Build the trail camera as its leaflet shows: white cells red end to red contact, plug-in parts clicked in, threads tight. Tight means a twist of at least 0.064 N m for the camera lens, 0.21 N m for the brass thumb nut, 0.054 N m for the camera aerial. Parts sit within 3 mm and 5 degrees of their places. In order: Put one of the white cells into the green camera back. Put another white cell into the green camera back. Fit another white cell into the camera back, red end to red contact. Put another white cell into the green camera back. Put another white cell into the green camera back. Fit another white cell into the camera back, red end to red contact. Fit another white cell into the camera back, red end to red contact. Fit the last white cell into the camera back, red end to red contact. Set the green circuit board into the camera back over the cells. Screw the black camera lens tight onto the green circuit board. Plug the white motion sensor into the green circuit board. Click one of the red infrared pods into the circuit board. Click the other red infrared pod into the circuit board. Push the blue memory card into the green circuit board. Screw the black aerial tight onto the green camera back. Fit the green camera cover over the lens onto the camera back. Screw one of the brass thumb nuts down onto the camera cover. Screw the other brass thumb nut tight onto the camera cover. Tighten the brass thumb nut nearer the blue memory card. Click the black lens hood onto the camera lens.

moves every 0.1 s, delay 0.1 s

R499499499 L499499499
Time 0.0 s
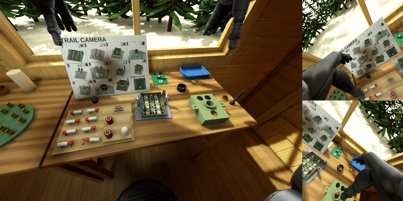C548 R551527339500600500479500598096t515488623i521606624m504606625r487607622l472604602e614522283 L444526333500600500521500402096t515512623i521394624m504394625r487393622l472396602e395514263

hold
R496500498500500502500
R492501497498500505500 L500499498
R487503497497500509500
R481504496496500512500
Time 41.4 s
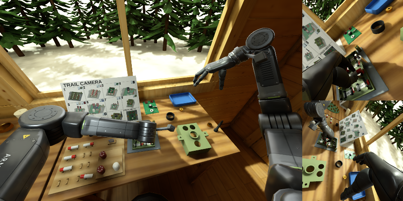C541 R571572360500600500405500530096t515488623i521606624m504606625r487607622l472604602e608576303 L497635332500600500514500401001t515465624i516442625m507455563r490457556l478459551e423569299

L499499500500499500500
L497500501500497500500
L497502501500496500500
L498503500
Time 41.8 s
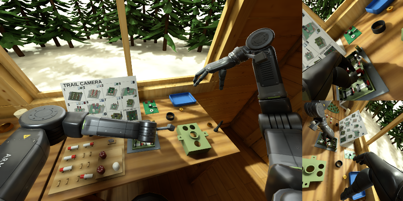C541 R571572361500600500405500530096t515488623i521606624m504606625r487607622l472604602e608576303 L496635332500600500516500401001t515465624i516442625m507455563r490457556l478459551e423569299

L499504499e502501500
L499504499e502499500
L500503499
hold
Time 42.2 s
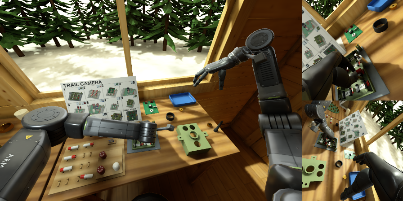C541 R571572361500600500405500530096t515488623i521606624m504606625r487607622l472604602e608576303 L496637333500600500518500402001t515466624i516442625m507455563r490457556l478459551e424570299

hold
L499500499
Lt504477491i504521491
Lt504475490i504522490
L499501499
L499504499i504523490
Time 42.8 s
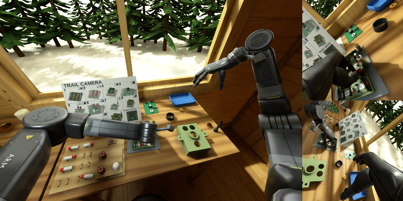C541 R571572361500600500405500530096t515488623i521606624m504606625r487607622l472604602e608576303 L496637333500600500518500402001t515465624i517443625m507455563r490457556l478459551e424570300

L500506499
L500507499
L499509499
L499510499
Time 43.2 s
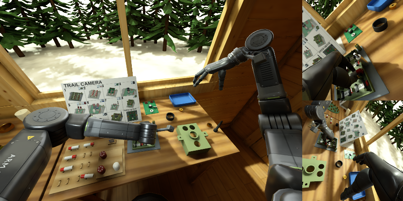C541 R571572361500600500405500530096t515488623i521606624m504606625r487607622l472604602e608576303 L496638333500600500518500402001t515465624i516443625m507455563r490457556l478459551e424571300

L499510500
L499511499
L499511499
Lt503476490i505524489
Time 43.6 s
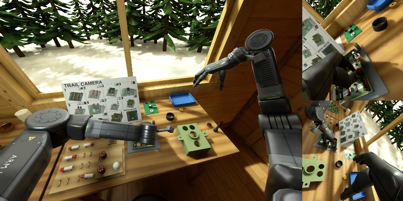C541 R571572361500600500405500530096t515488623i521606624m504606625r487607622l472604602e608576303 L496640334500600501518501402001t515465624i516443625m507455563r490457556l478459551e424572300

L499500500500500500500
L499500499
hold
hold
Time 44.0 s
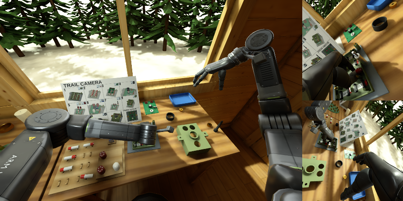C541 R571572361500600500405500530096t515488623i521606624m504606625r487607622l472604602e608576303 L496640333500600501518501402001t515465624i516443625m507455563r490457556l478459551e424572299

hold
hold
L499499499
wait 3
L499500498t503479492i504520491
L499500498499499500500t501491497i502509497
L499500498499500500500t500501500i500499500
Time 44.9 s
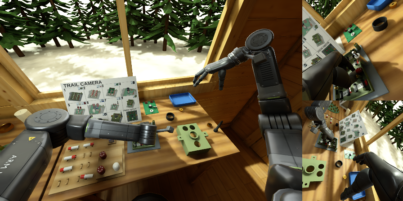C541 R571572361500600500405500530096t515488623i521606624m504606625r487607622l472604602e608576303 L496640333500600501518501402001t515465624i516442625m507455563r490457556l478459551e424572299

hold
L499494498t500502500i499499500
L499486498t500502500i499499500
L497473498t500503500i500498499
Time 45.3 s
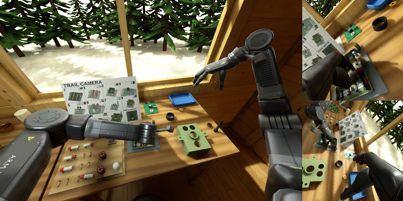C541 R571572361500600500405500530096t515488623i521606624m504606625r487607622l472604602e608576303 L496638333500600500518500402005t515467624i515439626m507455563r490457556l478459551e424572299

L493464497m500500501r500500501l500500501
L478460493i499497500m500500504r500500503l500500503e477474495
L462461488m500501504r500501503l500501503e463473488
L449470484500499500500m500501507r500502506l501502505e452479480
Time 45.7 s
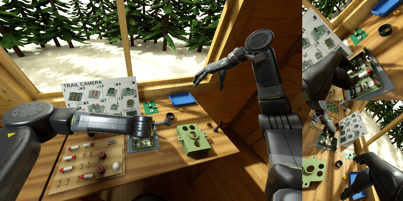C541 R571573361500600500405500530096t515488623i521606624m504606625r487607622l472604602e608576303 L490624331500600500518500402008t515470624i515437625m507456565r490458558l478459553e418564298

L442480482m500500505r500501504l500501503e446486472
L440489481m500499504r500500504l500500503e445491465
L439493481499499500500m500500502r500500502l500500502e447493459
L439497480m499500502r500500502e449497452
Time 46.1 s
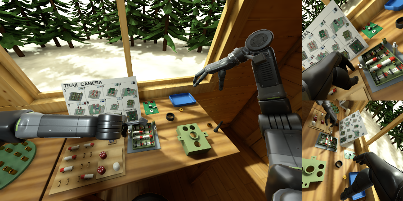C541 R571573361500600500405500530096t515488623i521606624m504606625r487607622l472604602e609576303 L466616324500600500519500402009t515470624i515436625m507456571r490459563l478460557e396557287

L438499480m499500502r500500502l501500501e451497444
L438500480500499501500m500500502l501500501
L438502480r500501501
L438503481500499500500m500500501r500501501l500501501
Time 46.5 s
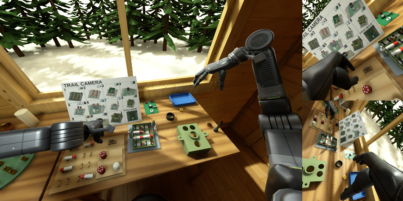C541 R571572361500600500405500530096t515488623i521606624m504606625r487607622l472604602e609576303 L440616316500600500520500402008t515470624i515436625m506457574r490459565l479460559e375556264

L438505480
L438509480500499500500
L443514482
L453522485500499500500
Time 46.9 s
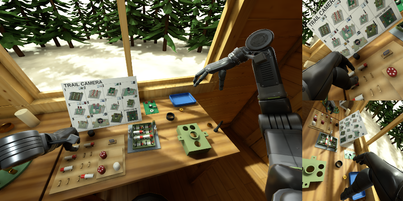C541 R571572361500600500405500530096t515488623i521606624m504606625r487607622l472604602e609576303 L414619308500600500521500402008t515470624i515436625m506457574r490460566l478461560e364558233

L465528489
L480529494
L493524498
L500514500
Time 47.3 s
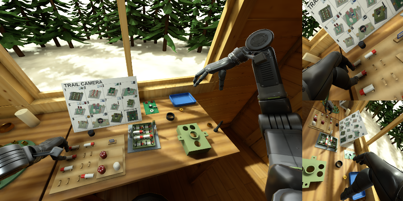C541 R571572361500600500405500530096t515488623i521606624m504606625r487607622l472604602e609576303 L402631305500600499522499402008t515470624i515436625m506457574r490460566l478461560e363561218

hold
hold
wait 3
L500499501
hold
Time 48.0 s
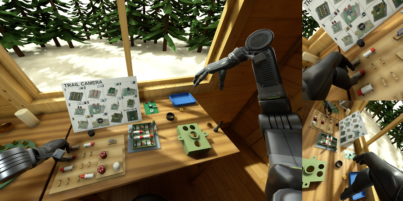C541 R571572361500600500405500530096t515488623i521606624m504606625r487607622l472604602e609576303 L402633305500600499522499402008t515470624i515436625m506457574r490460566l478461560e363561219

hold
hold
L500505501
L500511502
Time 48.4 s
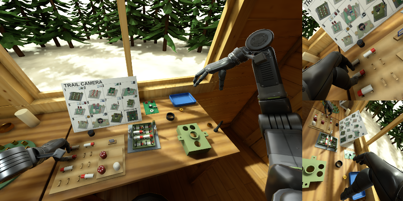C541 R571572361500600500405500530096t515488623i521606624m504606625r487607622l472604602e609576303 L402633305500600500522500402008t515470624i515436625m506457574r490460566l478461560e363561219

L500515501e500500509
L500514500
L500507500
L500502499
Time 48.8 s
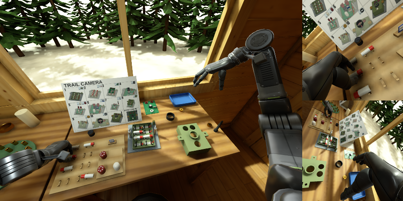C541 R571572361500600500405500530096t515488623i521606624m504606625r487607622l472604602e609576303 L402639306500600499522499402008t515470624i515436625m506457574r490460566l478461560e363562222

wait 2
Lt500496500i500505500
hold
Li500505500
Lt500502500i500505500
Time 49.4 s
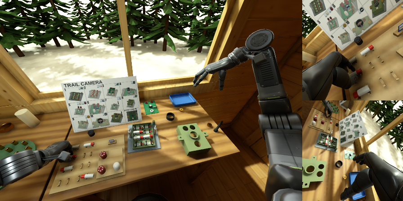C541 R571572361500600500405500530096t515488623i521606624m504606625r487607622l472604602e609576303 L402639306500600499522499402005t515468624i515440625m506457574r490460566l478461560e363562222

Li500505500
Lt501494499i501505498m500500499r500500499
Lt502486496i502509496m500500497r500500497l501500498
Lt502480494i502514494
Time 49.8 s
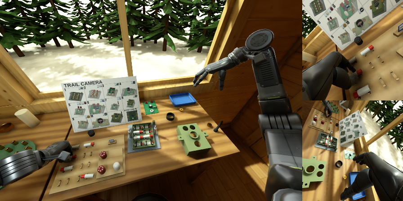C541 R571572361500600500405500530096t515488623i521606624m504606625r487607622l472604602e609576303 L402639306500600500522500402005t515470624i516443626m506456574r490460566l478461560e363562222

Lt502483494m500500497r500500497l501499497
Li503515494m500500497r500500497
L500499500m500500497r500500497l501500497
L500494500m500500497r500500497l500500498
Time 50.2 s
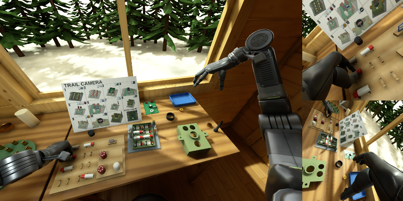C541 R571572361500600500405500530096t515488623i521606624m504606625r487607622l472604602e609576303 L402639306500600499522499402001t515466624i516443625m506456570r490460562l479460556e363562222

L501487500
L508479501500501500500m500500497r500499497l500500498
L519474504
L535476507m500500497l500499498
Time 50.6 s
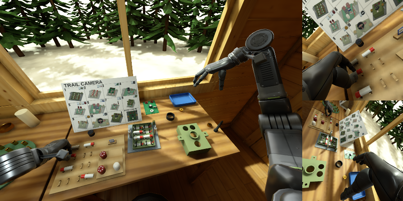C541 R571572361500600500405500530096t515488623i521606624m504606625r487607622l472604602e609576303 L403635306500600500521500402001t515466624i517443625m506456567r490460559l479460554e363561221

L547482510500501501500m500500497r499499498
L555488512500502500500
L557492512500502500500e515499564
L558494511m500499499r500498499l500499499e521500567
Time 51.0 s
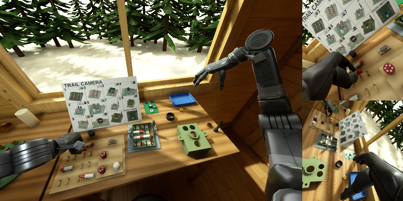C541 R571572361500600500405500530096t515488623i521606624m504606625r487607622l472604602e609576303 L421627310500600500520500402001t515466624i517443625m506456563r490459556l478460552e364561238

L558493511500501500500e528501567
L558494511500502500500e535503564
L558493512500502500500e539501560
L558494511500502500500e544501555
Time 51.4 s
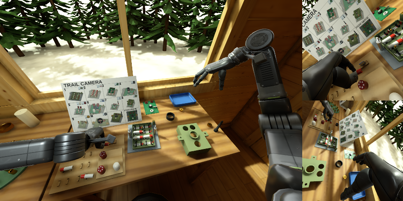C541 R571572361500600500405500530096t515488623i521606624m504606625r487607622l472604602e609576303 L446624314499600500517500402002t515466624i517443625m506455562r490457556l478459551e376561266

L558495510e548502550
L558497510500502499500e553503544
L555501510
L540513507
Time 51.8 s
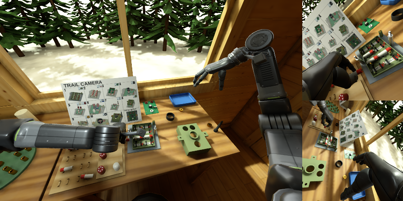C541 R571573361500600500405500530096t515488623i521606624m504606625r487607622l472604602e609576303 L468623319499600499516499401002t515466624i517443625m506455562r490457556l478459551e397562288

L525524504501501500500
L511528501
L502523500
L499512499
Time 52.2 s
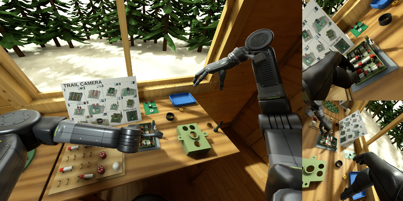C541 R571572361500600500405500530096t515488623i521606624m504606625r487607622l472604602e608576303 L484631322499600499514500401002t515466624i517443625m506455562r490457556l478459551e409569294

L499504499
Lt503484495
hold
hold
